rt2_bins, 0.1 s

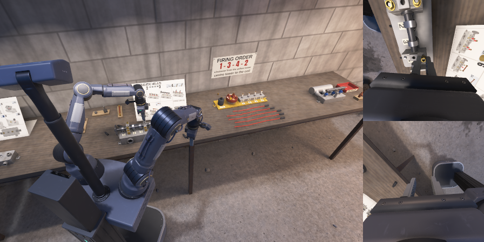R 382 -387 185, 0 0 -100, -100 -1 0, 40. L 534 10 153, 0 0 -100, 95 33 0, 12. Base. Camera -348 -550 1037, 70 22 -68, 28 -96 -2

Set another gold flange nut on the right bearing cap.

0 128 128 128 128 128 128 163 128 128 127 128 128 129 255 128 128 128
